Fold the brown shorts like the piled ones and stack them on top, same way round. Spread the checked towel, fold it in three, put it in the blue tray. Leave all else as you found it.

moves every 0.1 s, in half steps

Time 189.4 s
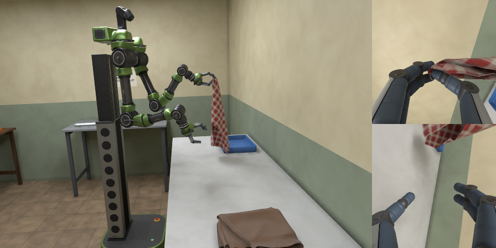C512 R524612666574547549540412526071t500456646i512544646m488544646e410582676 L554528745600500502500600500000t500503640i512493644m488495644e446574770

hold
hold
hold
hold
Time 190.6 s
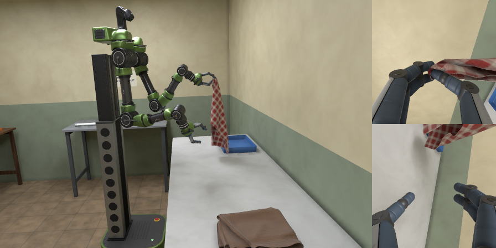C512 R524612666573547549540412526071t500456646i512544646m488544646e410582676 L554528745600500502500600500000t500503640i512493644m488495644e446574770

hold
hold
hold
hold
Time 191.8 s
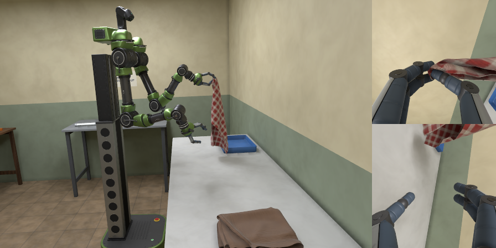C512 R524612666574547549540412526071t500456646i512544646m488544646e410582676 L554528745600500502500600500000t500503640i512493644m488495644e446574770

hold
hold
hold
hold
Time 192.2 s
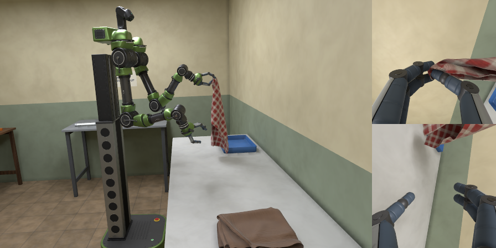C512 R524612666573547549540412526071t500456646i512544646m488544646e410582676 L554528745600500502500600500000t500503640i512493644m488495644e446574770

hold
hold
hold
hold
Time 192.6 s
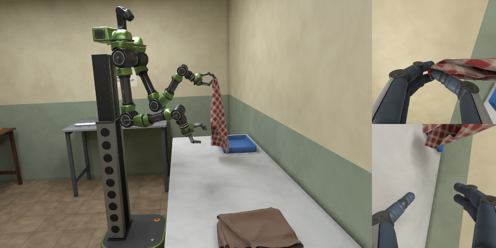C512 R524612666573547549540412526071t500456646i512544646m488544646e410582676 L554528745600500502500600500000t500503640i512493644m488495644e446574770

hold
hold
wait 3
R495498506504496495500
R490500513506492492500
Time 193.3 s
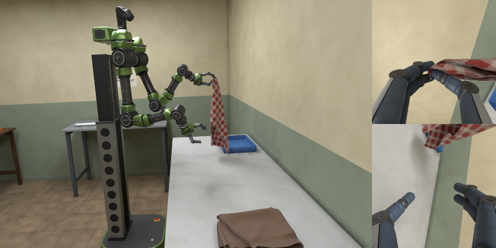C512 R524612666574547549539412526071t500456646i512544646m488544646e410582676 L554528745600500502500600500000t500503640i512493644m488495644e446574770

R483500525508488489500
R479502537510488490500
R473500549510488490500
R468502559510488490500
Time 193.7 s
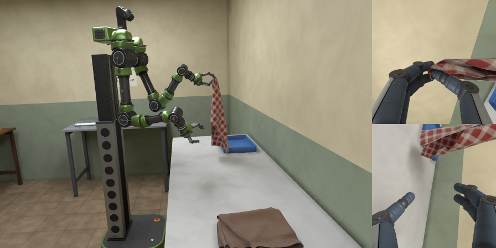C512 R520612673572538558531408523071t500456646i512544646m488544646e406582677 L554528745600500502500600500000t500503640i512493644m488495644e446574770

R465502566508488489500
R464502571508488489500
R463502572510486487500
R463502572511486488500
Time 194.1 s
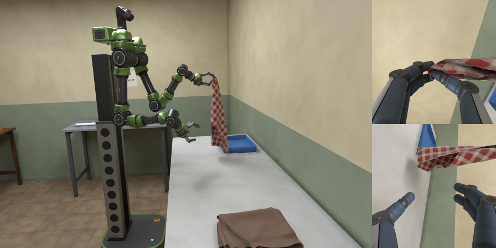C512 R515612684570531564524405520071t500456646i512544646m488544646e398581680 L554528745600500502500600500000t500503640i512493644m488495644e446574770

R462502569511488488500
R465502566510488490500
R468502559508488489500
R473502549508486489500
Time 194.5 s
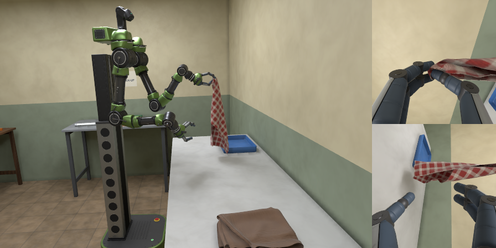C512 R508613697566521572515402515071t500456646i512544646m488544646e391580681 L554528745600500502500600500000t500503640i512493644m488495644e446574770

R479502537510486490500
R486500525510488490500
R493500512506492492500
hold
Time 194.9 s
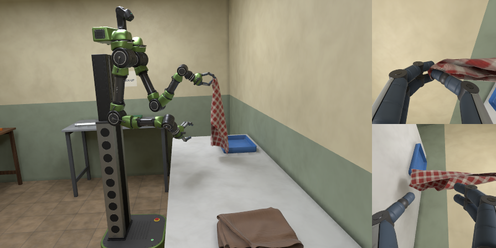C512 R506613701562514577509401511071t500456646i512544646m488544646e389580681 L554528745600500502500600500000t500503640i512493644m488495644e446574770

hold
hold
hold
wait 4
R496504502e500506500 Le507502498
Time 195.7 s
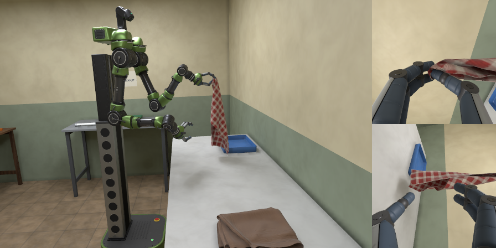C512 R506613701562514577509401511071t500456646i512544646m488544646e389580681 L554528745600500502500600500000t500503640i512493644m488495644e446574770

R496512502e500514500 Le512508494
R497520500e500524500 L496496502e519514492
R499528502e503530500 Le524518488
R500534500e503536500 Le528520486
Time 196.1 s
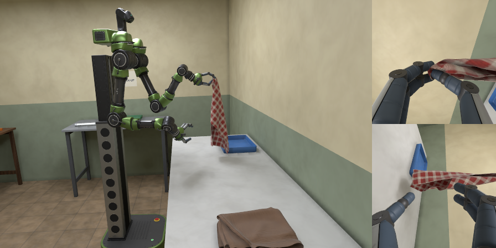C512 R506616701562514577509401511071t500456646i512544646m488544646e389583681 L554528745600500502500600500000t500503640i512493644m488495644e448577769

R499540502e503542500 Le532524484
R497544500e500546500 Le536526482
R497546500e500550500 L497496500500500500500e539526482
R497548500e500550500 Le540526480
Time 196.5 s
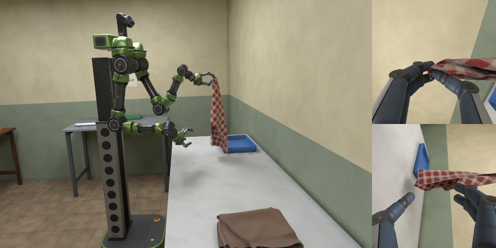C512 R506624701562514577509401511071t500456646i512544646m488544646e389591681 L554528745600500502500600500000t500503640i512493644m488495644e454581766

R499548502e503552500 Le540524480
R499548502e503550500 Le539524482
R499546502e503548500 Le535522484
R497542500e502544501 L498500503e531518486
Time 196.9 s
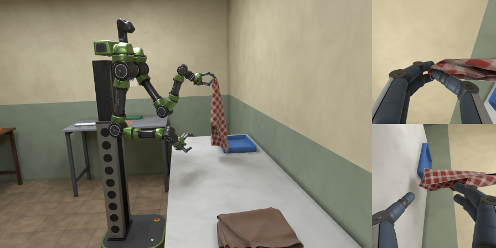C512 R506633701562514577509401511071t500456646i512544646m488544646e389600681 L554528745600500502500600500000t500503640i512493644m488495644e461586763

R497536500e500538500 Le527516488
R497530500e500532500 Le523512490
R499522502e503524500
R499514502e503516500 L497500500
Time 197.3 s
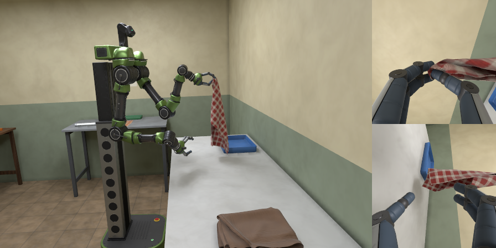C512 R506639701562514577509401511071t500456646i512544646m488544646e389606681 L554528745600500502500600500000t500503640i512493644m488495644e465588761

hold
R497502500
hold
hold
hold
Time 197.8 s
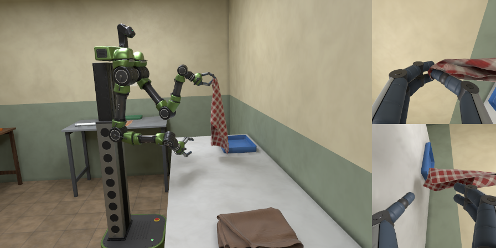C512 R506640701562514577509401511071t500456646i512544646m488544646e389606681 L554528745600500502500600500000t500503640i512493644m488495644e465588760

hold
hold
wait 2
R506502505506502505500i500499500m500499500
R514504508512502511500
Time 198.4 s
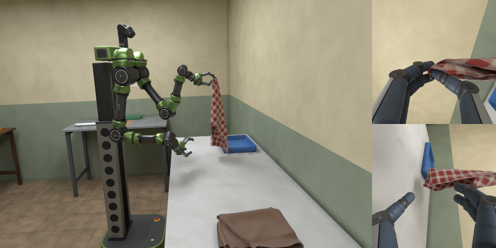C512 R507640702563514577510401509071t500456646i512543646m488543646e390607681 L554528745600500502500600500000t500503640i512493644m488495644e465588760

R520506510517504518500t500504500i500497500m500496500
R524508511519504522500t500501500i500499500m500499500
R529508512520504523500t500504500i500497500m500497500
R530508513521504526500t500499500i500499500m500500501
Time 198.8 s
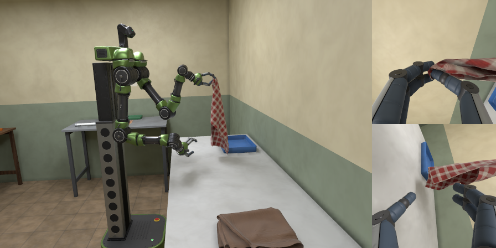C512 R512641703563513577523403497066t500458646i512541646m488541646e396608679 L554528745600500502500600500000t500503640i512493644m488495644e465588760

R532508514522504527500
R535508514523504530500t500499500
R536506515523504533500
R538506516523504535500t500501500i500499500m500499500
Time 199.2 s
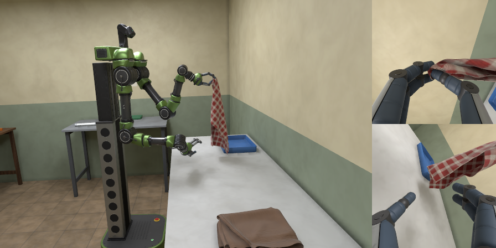C512 R518643706562514577541410483067t500457646i512541646m488542647e405609677 L554528745600500502500600500000t500503640i512493644m488495644e465588760

R538504519522504537500i500499500
R540504520522502537500
R540502520521502539500
R538502519521502539500
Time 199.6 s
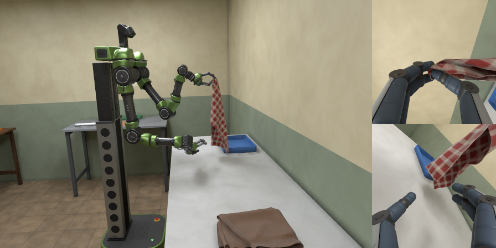C512 R525644709560518578560425471066t500458646i512540646m488541647e416609675 L554528745600500502500600500000t500503640i512493644m488495644e465588760

R537498521520502540500t500501500
R536496522519500542500
R536494522517498540500t500504500i500497500m500497500
R534494521515498539500t500501500i500499500m500500499
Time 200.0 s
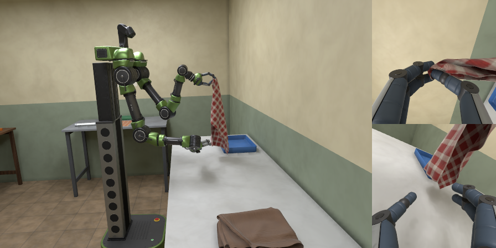C512 R532644713555523580576446463063t500460646i512539647m488540647e428607673 L554528745600500502500600500000t500503640i512493644m488495644e465589760

R531494521515498539500t500504500i500497500m500497500
R529492522513496540500t500499500i500500501m500499500
R527490521511496538500i500500501
R525488519511496536500t500499500i500501500
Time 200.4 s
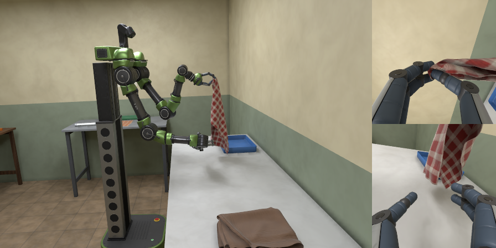C512 R537643717547529583587469462062t500460646i512539647m488539647e441604673 L554528745600500502500600500000t500503640i512493644m488495644e465589760

R521486519509496534500
R520486517509494532500t500501500i500499500m500499500
R517486518507494530500i500499500
R515486516507494528500
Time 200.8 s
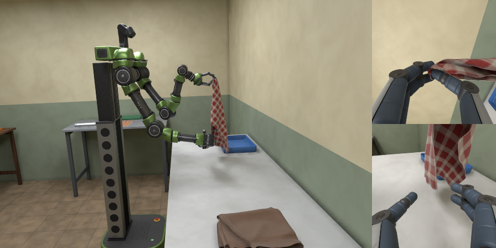C512 R541641720538533586592489463061t500460646i512539647m488538647e451599672 L554528745600500502500600500000t500503640i512493644m488495644e465589760

R514488515505494524500
R512488511503496520500
R507492508502498514500
hold
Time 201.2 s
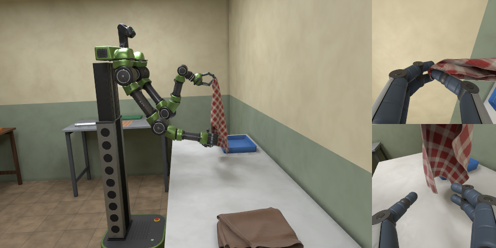C512 R543640721533536588594499465061t500461646i512538647m488538647e458596672 L554528745600500502500600500000t500503640i512493644m488495644e465589760

hold
hold
R498500503
R500502507t500505499i500496499m500496499
R504504515t500503500i500497500m500497500
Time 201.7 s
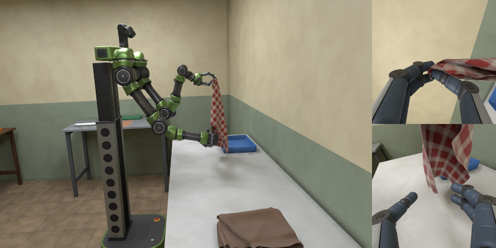C512 R543640722532536588594501465060t500461646i512538647m488538647e459595673 L554528745600500502500600500000t500503640i512493644m488495644e465589760

R507506520t500508499i500494499m500494499
R508510526t500502500i500497500m500497500
R510512530t500507499i500494499m500494499
R510514533t500501500i500498500m500498500
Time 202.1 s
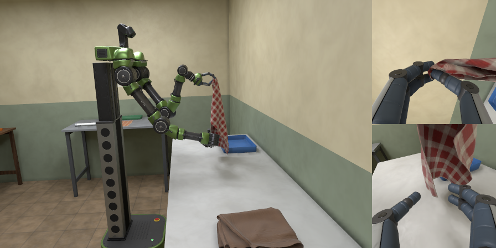C512 R545642726532536588594501465049t500467645i512533646m488533646e461594674 L554528745600500502500600500000t500503640i512493644m488495644e465589760

R512514534t500506500i500495500m500496500
R512514534t500500501i500499501m500499501
R511514531t500505500i500496500m500496500
R510512530t500500501i500499500m500499500
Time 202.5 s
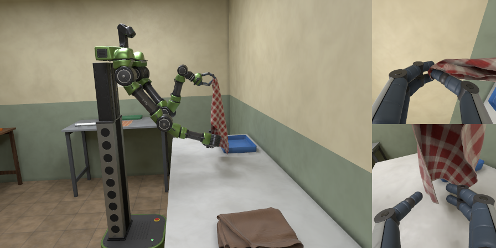C512 R547644731532536588594501465043t500470645i512530647m488530646e466590676 L554528745600500502500600500000t500503640i512493644m488495644e465589760

R508510526t500505499i500496499m500496499
R505506519t500500501i500498500m500498500
R502504514t500505499i500497500m500497500
Rt500499501i500500501m500500501
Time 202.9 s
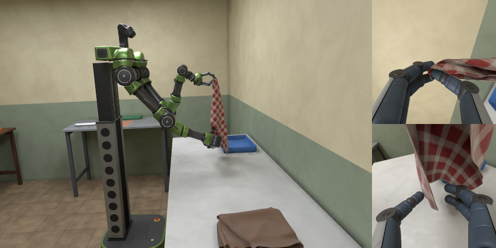C512 R549646736532536588594501465036t500473646i512527646m488527646e470587678 L554528745600500502500600500000t500503640i512493644m488495644e465589760

Rt500499500
hold
Rt500501500i500499500
Rt500505499i500496499m500496499
Rt500502500i500497500m500497500
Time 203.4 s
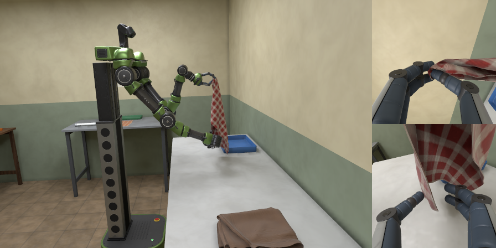C512 R549646736532536588594501465035t500474645i512526647m488527647e470587678 L554528745600500502500600500000t500503640i512493644m488495644e465589760

R497498500t500506499i500495499m500495499
Rt500502500i500497500m500497500
Rt500505499i500496499m500497499
Rt500510497i500492498m500492498
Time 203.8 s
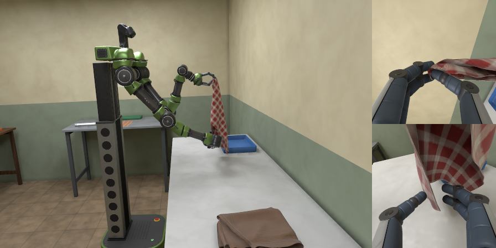C512 R549647736532536588594501465027t500478645i512522646m488522646e471587678 L554528745600500502500600500000t500503640i512493644m488495644e465589760

Rt500500501i500500501m500500501
Rt500507498i500494499m500494499
Rt500496502i500501501m500500501
Rt500505499i500496499m500496499
Rt500499502i500499501m500499501
Rt500504498i500497499m500497499
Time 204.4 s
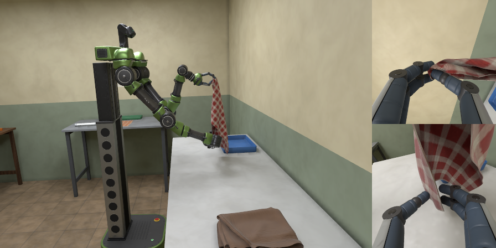C512 R549647736532536588594501465017t500484644i512517646m488517646e471587678 L554528745600500502500600500000t500503640i512493644m488495644e465589760

Rt500512495i500490497m500490497
Rt500501500i500499500m500499500
Rt500505499i500496499m500496499
Rt500494503i500504502m500504502
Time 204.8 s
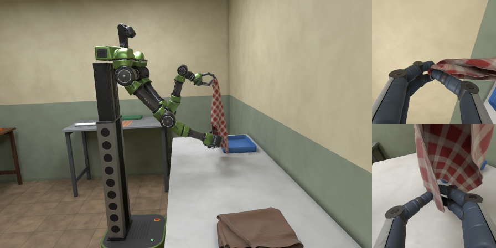C512 R549647736532536588594501465006t500490643i512512645m488513645e471587678 L554528745600500502500600500000t500503640i512493644m488495644e465589760

Rt500505498i500495499m500495499
Rt500496503i500501502m500501502
Rt500503499i500498499m500498499
Rt500495502i500503501m500503501
Rt500504499i500496499m500496499
Rt500499502i500500502m500500502
Rt500504498i500497499m500497499
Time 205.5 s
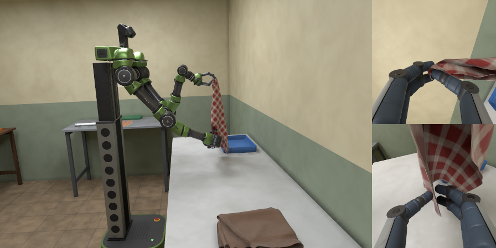C512 R549647736532536588594501465004t500490645i512511646m488511646e471587678 L554528745600500502500600500000t500503640i512493644m488495644e465589760

Rt500513494i500490496m500490496
Rt500503501i500496501m500496501
Rt500499503i500499502m500499502
Rt500493503i500504502m500499502
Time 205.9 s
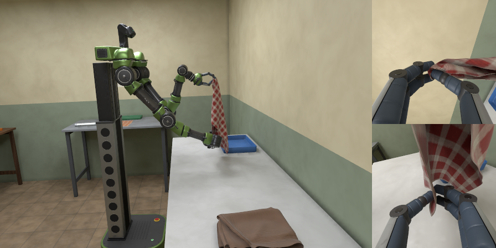C512 R549647736532536588594501465000t500492645i512508647m488508647e471587678 L554528745600500502500600500000t500503640i512493644m488495644e465589760

Ri500504500m500495500
hold
Rm500495500
Rt500502499i500498499m500499499
